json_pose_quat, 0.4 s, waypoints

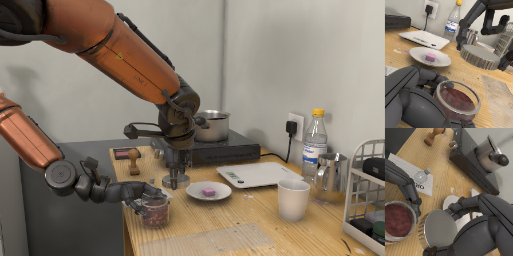R 431 -494 102, 0 -1 -100, 93 38 0, 52, tips 14 7 105, 20 72 105, 5 71 105, -8 36 47. L 406 -452 33, -15 -91 -37, -99 17 -1, 54, tips 13 -6 104, 18 -71 105, 3 -73 105, -10 -71 102. Camera -156 -835 362, 87 45 -21, 46 -89 1
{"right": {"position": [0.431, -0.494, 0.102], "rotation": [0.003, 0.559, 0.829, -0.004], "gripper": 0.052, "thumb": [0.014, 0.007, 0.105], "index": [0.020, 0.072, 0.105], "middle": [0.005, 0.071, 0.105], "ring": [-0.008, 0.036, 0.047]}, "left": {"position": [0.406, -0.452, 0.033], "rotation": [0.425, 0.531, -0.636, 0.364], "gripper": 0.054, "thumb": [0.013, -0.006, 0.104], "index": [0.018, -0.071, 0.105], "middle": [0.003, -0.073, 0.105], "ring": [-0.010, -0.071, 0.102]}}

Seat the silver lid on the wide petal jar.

{"right": {"position": [0.406, -0.455, 0.096], "rotation": [0.002, 0.327, 0.945, -0.001], "gripper": 0.037, "thumb": [0.017, 0.043, 0.095], "index": [0.018, 0.052, 0.102], "middle": [0.005, 0.053, 0.101]}, "left": {"position": [0.405, -0.452, 0.030], "rotation": [0.426, 0.532, -0.636, 0.362], "gripper": 0.039, "thumb": [0.014, -0.043, 0.096], "index": [0.017, -0.053, 0.103], "middle": [0.004, -0.061, 0.104], "ring": [-0.010, -0.066, 0.102]}}
